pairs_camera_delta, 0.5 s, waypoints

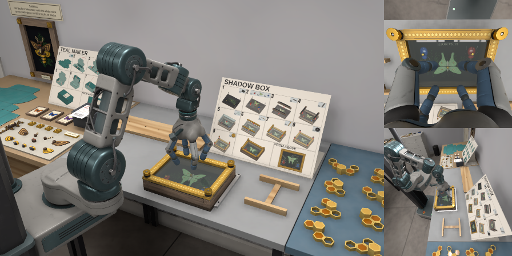R -7 104 1346, 3 87 48, -27 -46 85, 70, tips 0 -44 157, 45 0 157, 0 45 158, -45 0 157. Base. Camera 846, -4 -87 -48

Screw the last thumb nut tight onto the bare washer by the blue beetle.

position x=-29 y=+4 z=-3 rotation rx=+0.0 ry=+7.8 rz=+3.8 grip=-24 thumb thumb_x=+0 thumb_y=+13 thumb_z=+0 index index_x=-11 index_y=+0 index_z=+0 middle middle_x=+0 middle_y=-13 middle_z=+0 ring ring_x=+12 ring_y=+0 ring_z=+0 | base forward=+0 left=+0 turn_left=+0.0
